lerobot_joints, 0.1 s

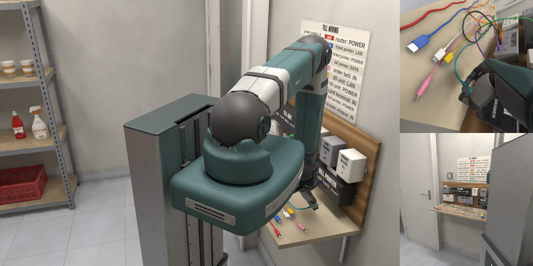R joints -86 72 108 -34 -50, 106 479 923, 47 11 -88, -57 80 -21, 0, tips 17 36 106, 19 55 108, 6 44 63. Torso joints 936. Base. Camera 341 -522 1664, -53 74 -41, 82 57 -3
{"j1.pos": -86.4, "j2.pos": 71.8, "j3.pos": 107.5, "j4.pos": -34.0, "j5.pos": -50.3, "grip.pos": 0, "thumb_x.pos": 17.2, "thumb_y.pos": 36.1, "thumb_z.pos": 105.7, "index_x.pos": 18.7, "index_y.pos": 55.4, "index_z.pos": 107.9, "middle_x.pos": 6.3, "middle_y.pos": 44.5, "middle_z.pos": 63.5, "t1.pos": 936.2, "forward.pos": 0.0, "left.pos": 0.0, "turn_left.pos": 0.0}

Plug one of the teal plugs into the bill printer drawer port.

{"j1.pos": -86.8, "j2.pos": 69.0, "j3.pos": 106.8, "j4.pos": -24.0, "j5.pos": -56.3, "grip.pos": 0, "thumb_x.pos": 18.9, "thumb_y.pos": 50.6, "thumb_z.pos": 97.0, "index_x.pos": 21.9, "index_y.pos": 40.6, "index_z.pos": 98.6, "middle_x.pos": 6.3, "middle_y.pos": 44.5, "middle_z.pos": 63.4, "t1.pos": 936.2, "forward.pos": 0.1, "left.pos": 0.0, "turn_left.pos": 0.0}
